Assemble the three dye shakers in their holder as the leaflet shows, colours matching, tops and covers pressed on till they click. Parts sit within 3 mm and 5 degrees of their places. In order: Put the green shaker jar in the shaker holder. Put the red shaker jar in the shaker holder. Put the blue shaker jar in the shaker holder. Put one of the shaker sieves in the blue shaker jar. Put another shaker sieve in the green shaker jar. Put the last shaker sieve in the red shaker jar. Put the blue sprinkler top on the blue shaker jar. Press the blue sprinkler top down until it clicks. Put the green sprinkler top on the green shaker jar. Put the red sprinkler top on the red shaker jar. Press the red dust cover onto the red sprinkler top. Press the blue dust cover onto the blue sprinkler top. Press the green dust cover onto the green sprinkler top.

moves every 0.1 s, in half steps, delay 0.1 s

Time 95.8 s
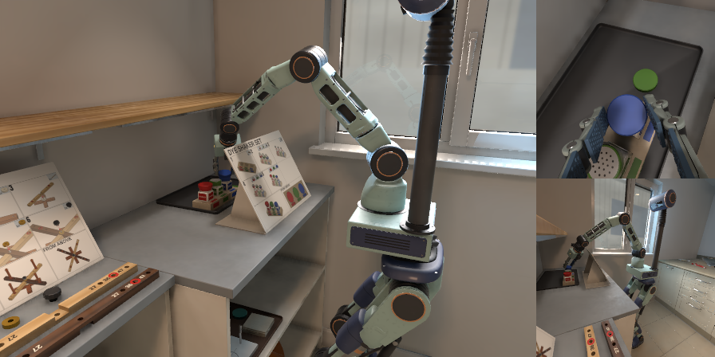C517 R458606629485577562597500524051e530504544

R499500507493500499500
R497502508483500496500
R497504508473500494500
R500508504471500493500
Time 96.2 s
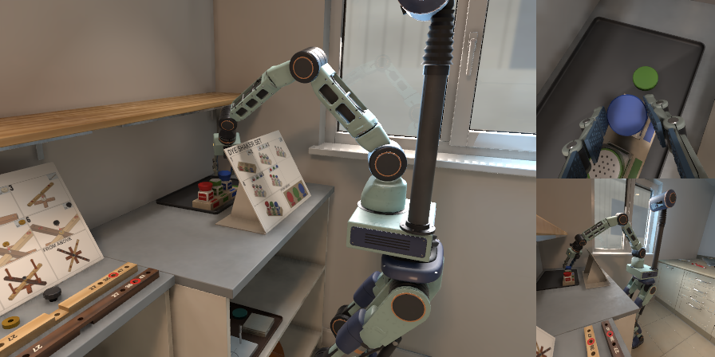C517 R457607631487582556597500524051e530505549

R500506500481498495500
hold
hold
hold
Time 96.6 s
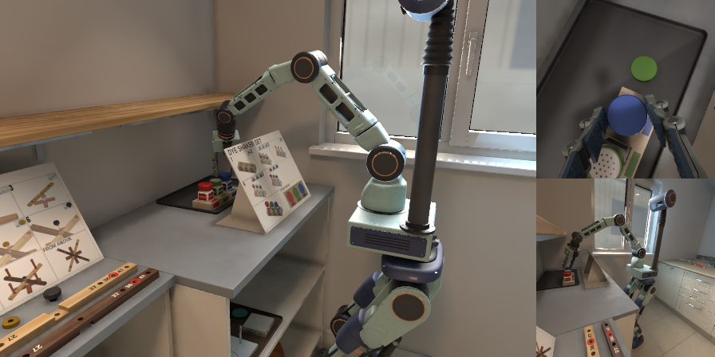C517 R457608631489588546597500524051e532506557

R499506503
R499512503
R498520501
R499528503
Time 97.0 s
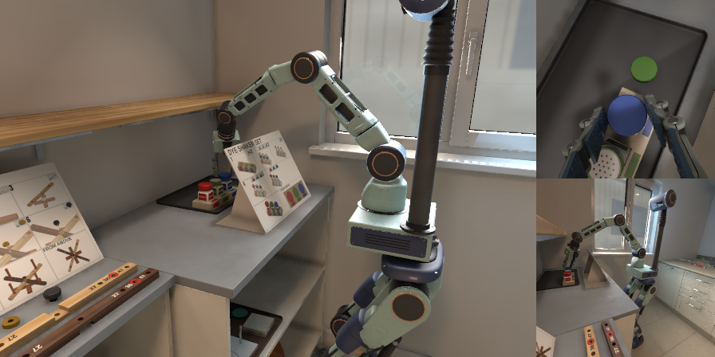C517 R457608631489588546597500524051e531506557

R499532503
hold
R497520499
R499510498
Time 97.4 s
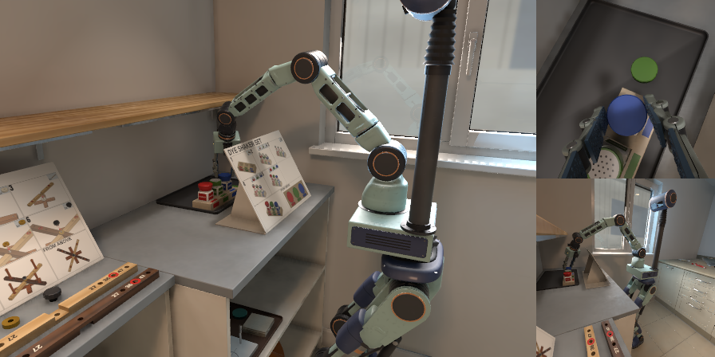C517 R457608631488588547597500524051e531507557

R499496498
R499486498
R499484498498500501500
hold
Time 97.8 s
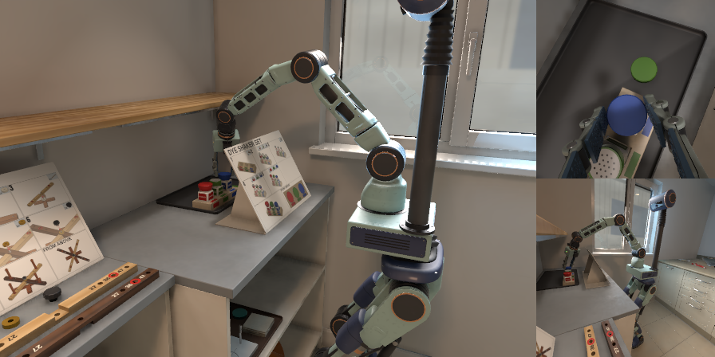C517 R457607631489588546597500524051e532506557

hold
hold
hold
R500510500
R500518500500500500510
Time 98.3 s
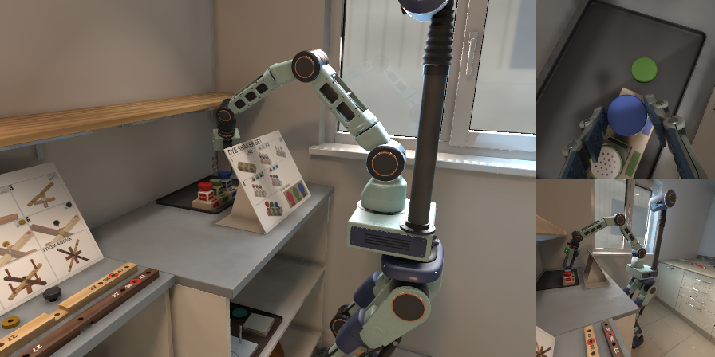C517 R457606631489588546597500524051e532505557

hold
R500502500
hold
R500498500
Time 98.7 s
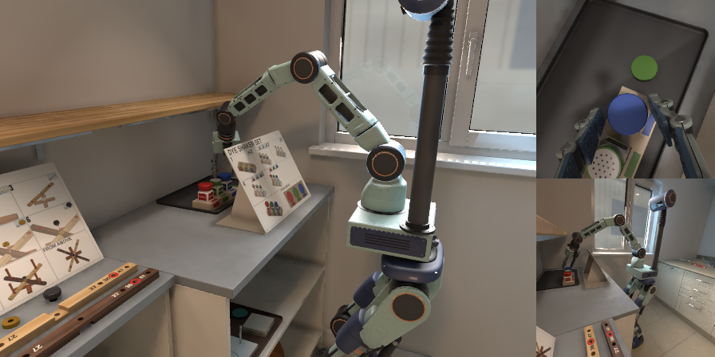C517 R457608631489588546597500524062e531506557

R500484500
R502468506
R508468525503502501500
R517482545507504501507
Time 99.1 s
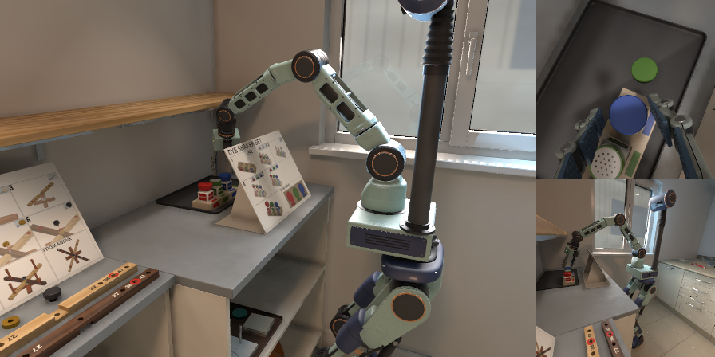C517 R457605631488588546597500525062e533505557

R518506558507504501500
R518530558503506501500
R520554552497508499500
R520568541495508498500
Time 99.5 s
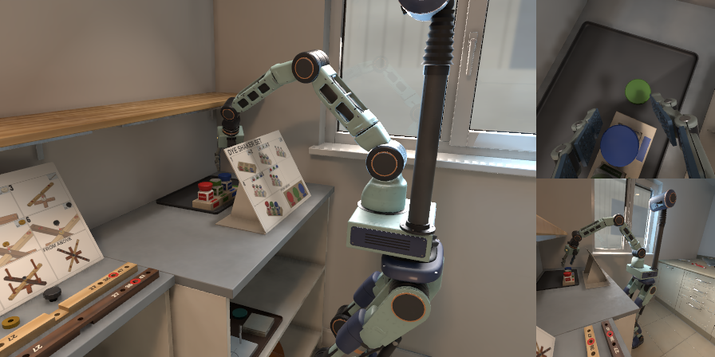C517 R461606642489586549598500521069e532507561

R513568531491508499500
R504558524489508500500
R502534514493506499500
hold
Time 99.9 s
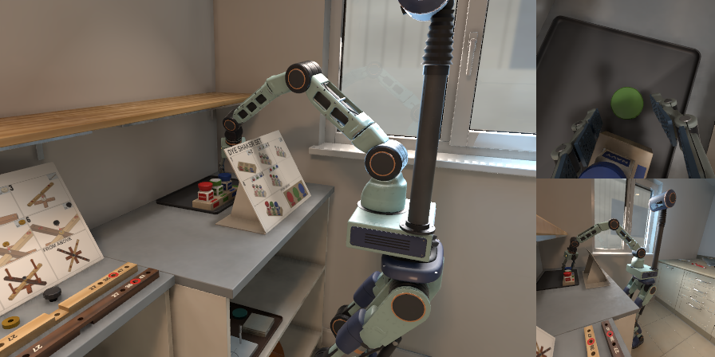C517 R464620650493589544599500515069e528515569

R499498498
hold
R500502500
R500510504
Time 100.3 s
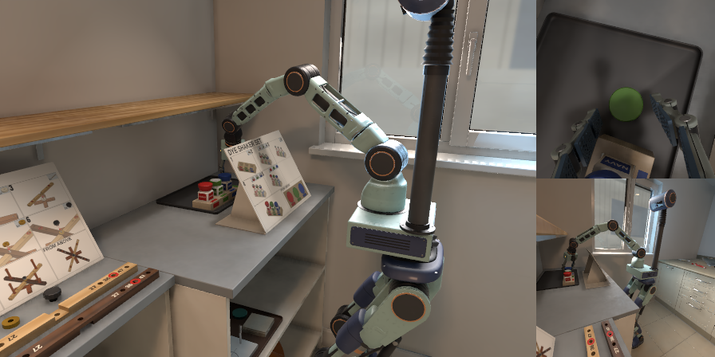C517 R464621650494590543599500514068e528516570

R498520510
R497526514
R497528514
R498522512
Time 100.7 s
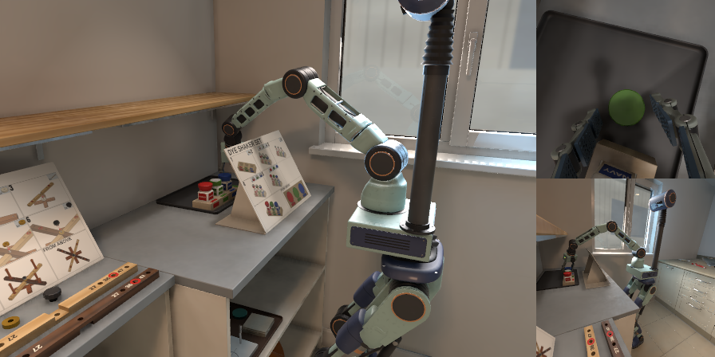C517 R464625652494590543599500514069e526519572

R499514507
hold
hold
R500500500501500502460
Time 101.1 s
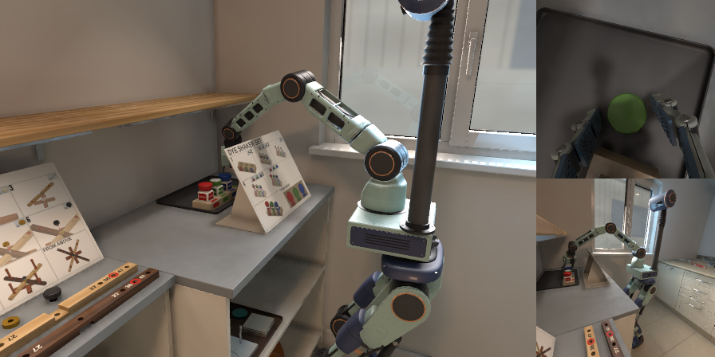C517 R463628654494590543599500514069e525521573

R500500500500500500460
R500500500500500500460
R500500500500500500460
R500502500500500500490
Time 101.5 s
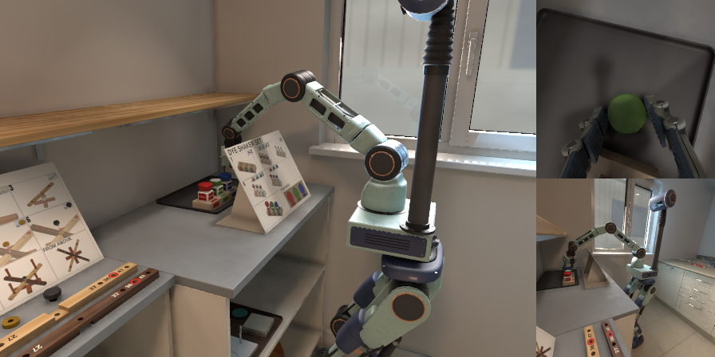C517 R463628654494590544599500514052e525521573

R500502500500500500490
R500496500500500500490
R501472497
R504442494503498501500e525466492
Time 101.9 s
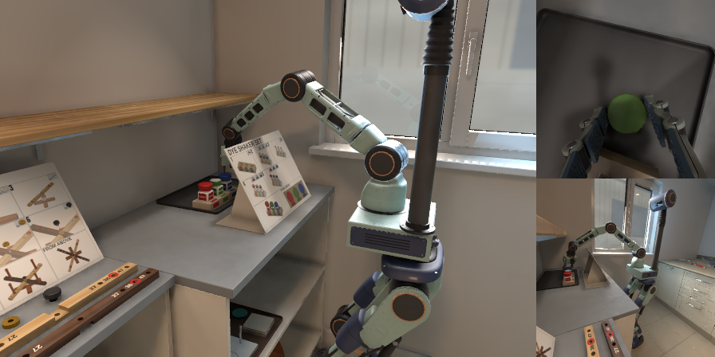C517 R463628654494590544599500514051e525521573

R509418476507496501500
R513408460513494501500
R502410443513492501500
R486418432512494502500
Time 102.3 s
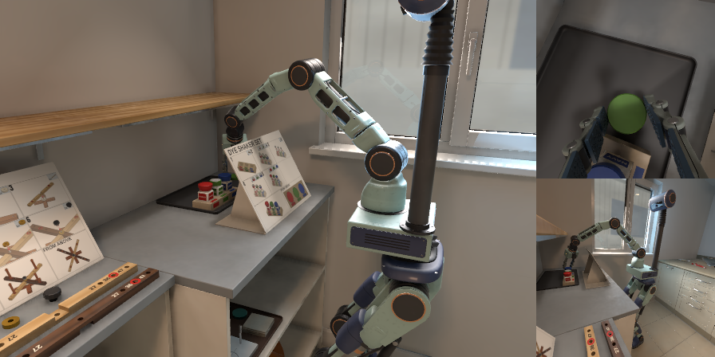C517 R465612649491587548599501517051e532510566

R472444420511496500500
R461470408511496500500
R455496406512496502500
R456514408510496502500
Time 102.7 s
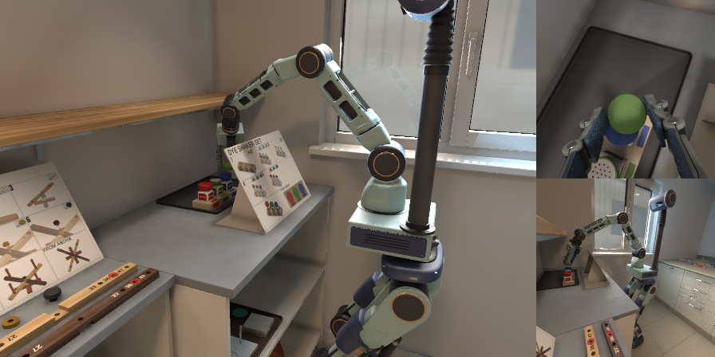C517 R460599631488583555598500521051e535502551

R461524419507496501500
R467524438504498500500
R483516470
R495508489
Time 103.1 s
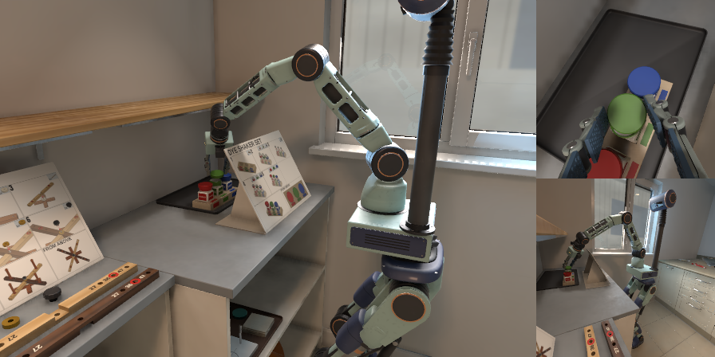C517 R451602614486579560597500524051e530504540

hold
R500498500
R500500500
R500510500
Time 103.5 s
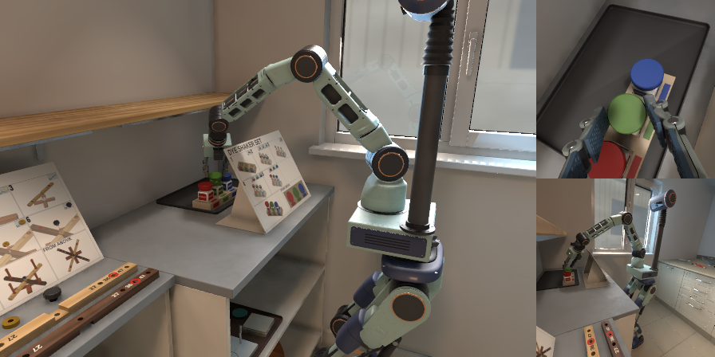C517 R451603613486579559597500524051e530504539

R498518501
R497514503
R498506505
R499502509491498499500
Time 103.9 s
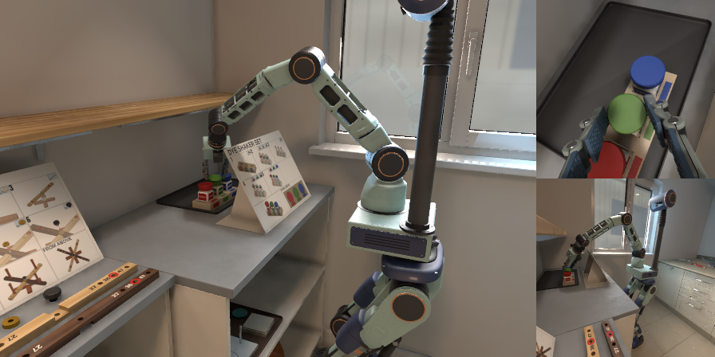C517 R450606613486579560597500524051e528505539

R498504510481498497500
R496508511473500494500
R496510506472500495500
R497510503481498497500
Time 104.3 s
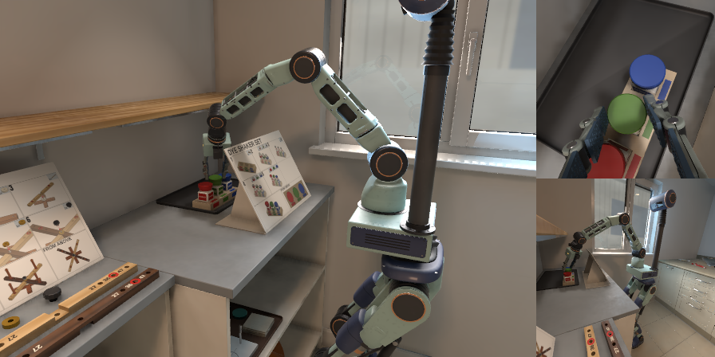C517 R450606615488586550597500524051e529506547

hold
R498500501500500500500
hold
hold
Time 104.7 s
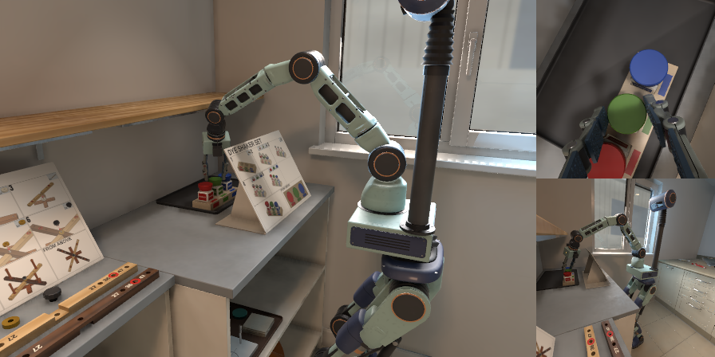C517 R450607615489590543597500524051e529506551

R500508500
R500514500
R499524503
R497532503
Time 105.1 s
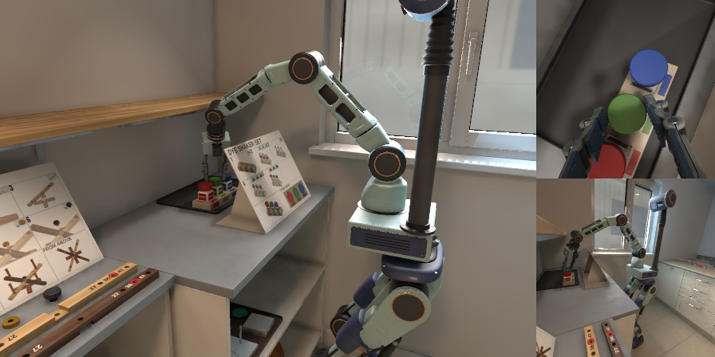C517 R450607615489590543597500524051e529507551

R497534503
R497532503
R498522501
R499510498
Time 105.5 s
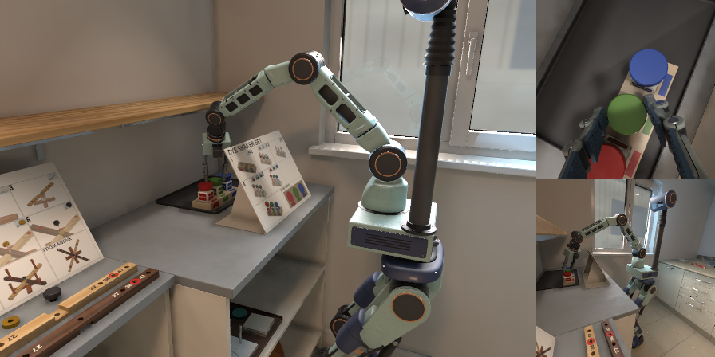C517 R450608615489589544597500524051e529507551

R499496498
R499486498
R500484500
hold
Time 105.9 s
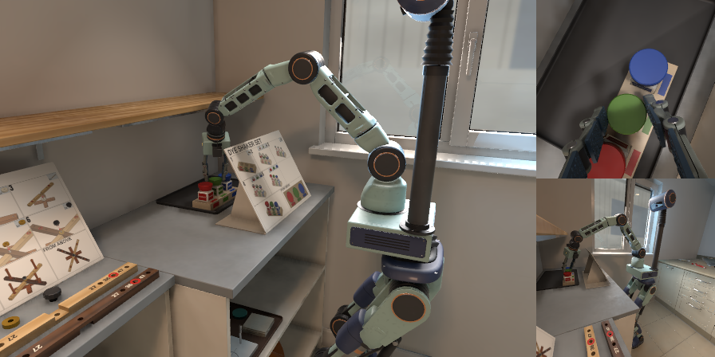C517 R450607615490590543597500524051e529506551

hold
hold
R500510500
R500518500500500500510
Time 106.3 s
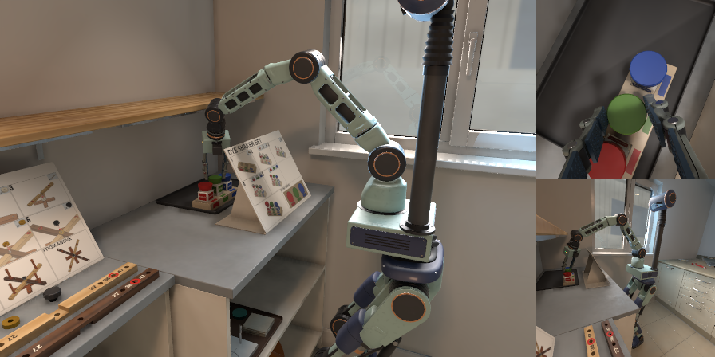C517 R450606615489590543597500524051e530506551

R500514500
hold
R500502500
R499498498
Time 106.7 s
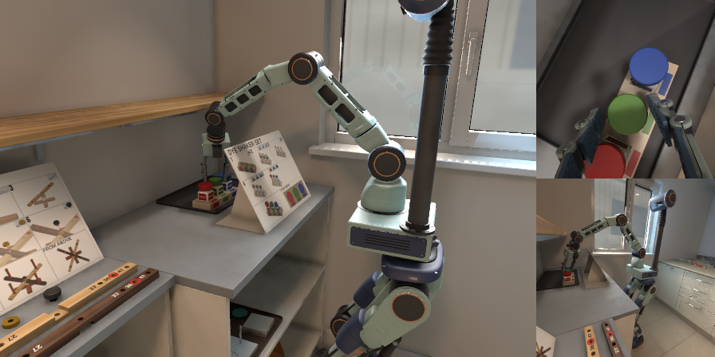C517 R450608615489590543597500524061e529507551

R500486496
R499474487
R490466461505500502500
R481462434512500503540
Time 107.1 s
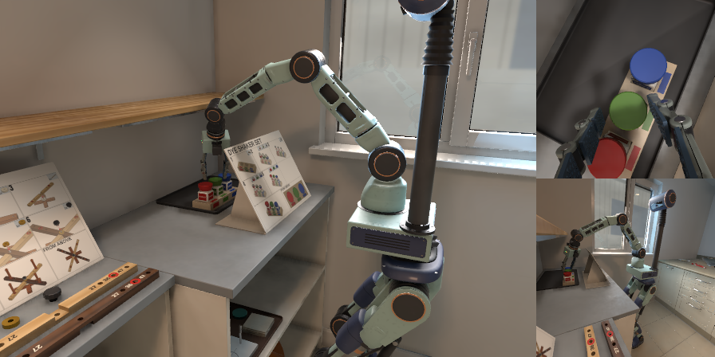C517 R450605613489590543597500524061e530506550

R471462412514500503540
R467466408514500503540e498494444
R462468405514500503540e494502446
R461468404515500504540e491506443
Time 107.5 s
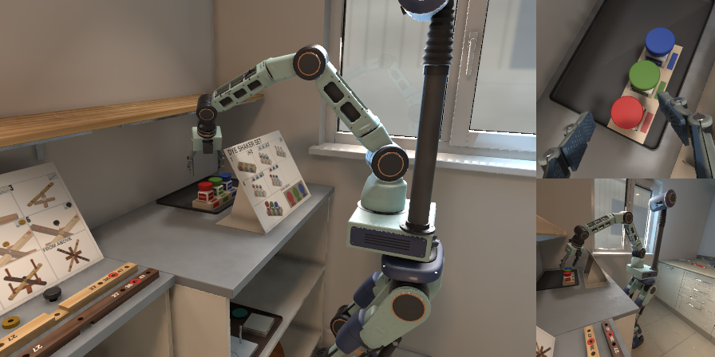C517 R443597594487584552597500524094e531503539

R466474415514500503537
R472480436512500502500
R485492465
hold
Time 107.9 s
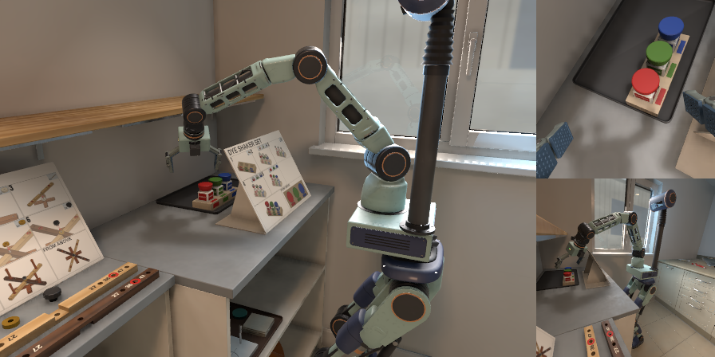C517 R436591578485579560597500524137e529505528

R501500502
R501500502500500500500
hold
hold
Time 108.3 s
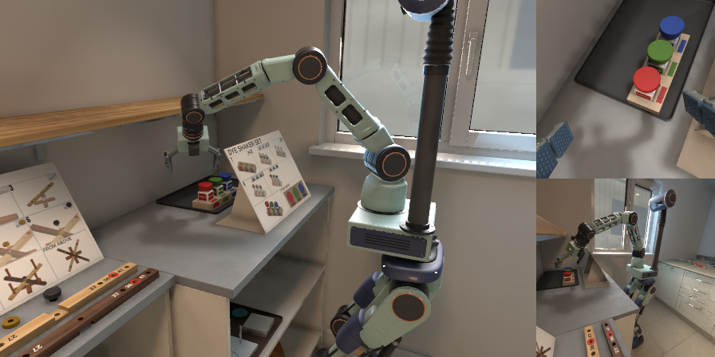C517 R436591577485579560597500524137e529505527

hold
hold
hold
hold
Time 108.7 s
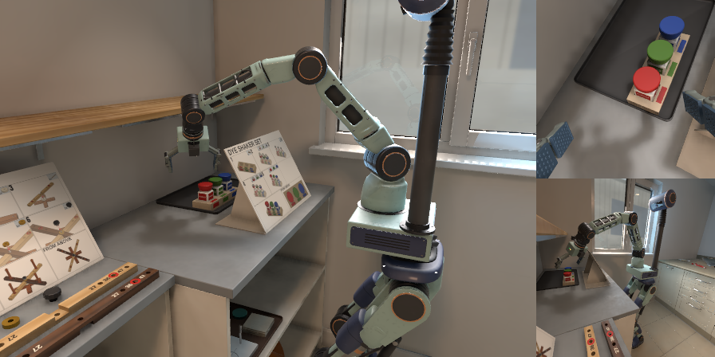C517 R436591577485579560597500524137e529505527

hold
hold
hold
hold
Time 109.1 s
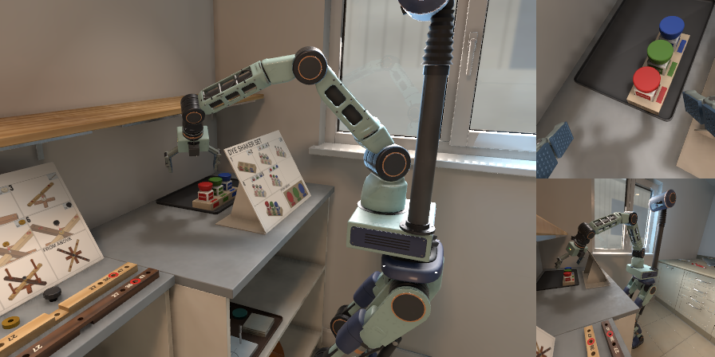C517 R436591577485579560597500524137e529505527

done
